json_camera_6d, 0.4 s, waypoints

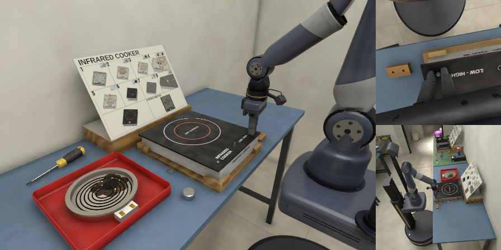R 227 19 825, 0 90 44, -53 38 -76, 13. Base. Camera 466, 0 -89 -45
{"arm": {"position": [0.227, 0.019, 0.825], "rotation": [0.846, 0.233, -0.480, -0.533, 0.376, -0.758], "gripper": 0.013}, "base": [0.000, 0.000, 0.000]}

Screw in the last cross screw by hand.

{"arm": {"position": [0.227, 0.019, 0.825], "rotation": [0.883, 0.204, -0.422, -0.469, 0.395, -0.790], "gripper": 0.000}, "base": [0.000, 0.000, 0.000]}
